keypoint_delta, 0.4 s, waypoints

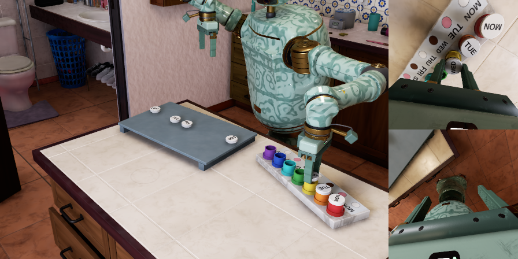R 49 477 1692, 0 100 0, -34 0 94, 110. L 312 623 977, 0 100 1, -60 1 -80, 38. Base. Camera 701, 0 44 90, 100 1 0

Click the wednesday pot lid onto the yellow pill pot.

R500500500 L501520500502501504496501497 B500500500
